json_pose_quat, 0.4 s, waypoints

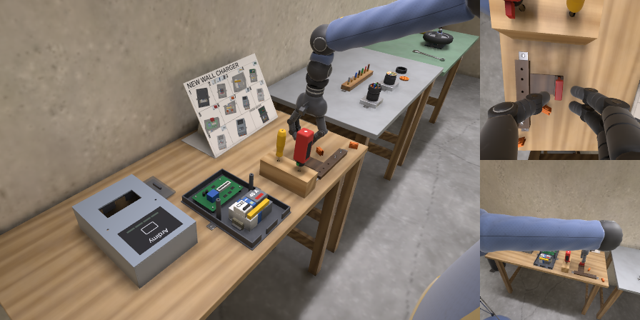R 681 -770 104, 5 0 -100, 100 0 5, 35, tips 0 -30 177, 15 28 178, -15 28 178. Base. Camera 202 212 790, 50 -63 -60, -77 -63 2
{"arm": {"position": [0.681, -0.770, 0.104], "rotation": [0.017, 0.707, 0.706, 0.016], "gripper": 0.035, "thumb": [0.000, -0.030, 0.177], "index": [0.015, 0.028, 0.178], "middle": [-0.015, 0.028, 0.178]}, "base": [0.000, 0.000, 0.000]}

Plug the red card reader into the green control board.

{"arm": {"position": [0.683, -0.775, 0.051], "rotation": [0.019, 0.711, 0.703, 0.017], "gripper": 0.036, "index": [0.015, 0.029, 0.178]}}
